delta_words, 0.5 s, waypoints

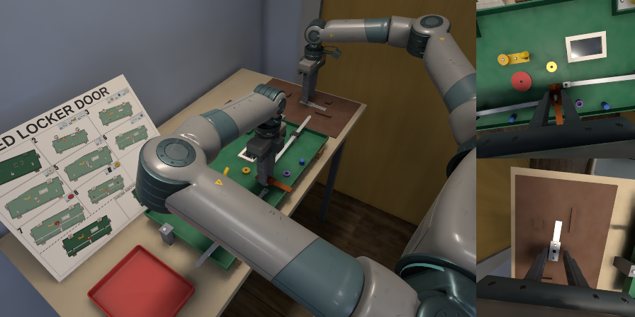R 254 677 1070, 0 100 0, -63 0 -78, 40. L 52 658 616, 0 100 0, 58 0 81, 27. Camera 686, -3 69 73, 100 5 0

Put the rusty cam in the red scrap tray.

R right 0 L up 27 tipaway 0 close 27
